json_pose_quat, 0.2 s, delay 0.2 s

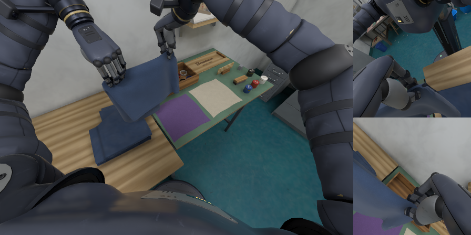R 546 144 353, 1 1 -100, 56 83 1, 2, tips 14 34 124, 22 51 126, 2 52 127, -13 47 122, -28 49 109. L 365 266 353, -1 -1 -100, 56 83 -1, 2, tips 15 -31 124, 21 -48 125, 4 -48 126, -13 -48 122, -28 -49 110. Base. Head 12 56. Camera 120 15 599, 55 12 -83, 21 -98 0
{"right": {"position": [0.546, 0.144, 0.353], "rotation": [0.002, 0.294, 0.956, 0.006], "gripper": 0.002, "thumb": [0.014, 0.034, 0.124], "index": [0.022, 0.051, 0.126], "middle": [0.002, 0.052, 0.127], "ring": [-0.013, 0.047, 0.122], "little": [-0.028, 0.049, 0.109]}, "left": {"position": [0.365, 0.266, 0.353], "rotation": [0.005, -0.293, -0.956, 0.005], "gripper": 0.002, "thumb": [0.015, -0.031, 0.124], "index": [0.021, -0.048, 0.125], "middle": [0.004, -0.048, 0.126], "ring": [-0.013, -0.048, 0.122], "little": [-0.028, -0.049, 0.110]}, "base": [0.000, 0.000, 0.000], "head": [0.209, 0.979]}

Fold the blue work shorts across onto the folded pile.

{"right": {"position": [0.545, 0.144, 0.354], "gripper": 0.000, "thumb": [0.020, 0.074, 0.104], "index": [0.018, 0.026, 0.114], "middle": [0.006, 0.035, 0.118]}, "left": {"rotation": [0.004, -0.293, -0.956, 0.005], "gripper": 0.000, "thumb": [0.020, -0.069, 0.106], "index": [0.018, -0.026, 0.113], "middle": [0.005, -0.036, 0.119], "ring": [-0.013, -0.046, 0.122]}, "base": [0.000, 0.000, 0.260]}
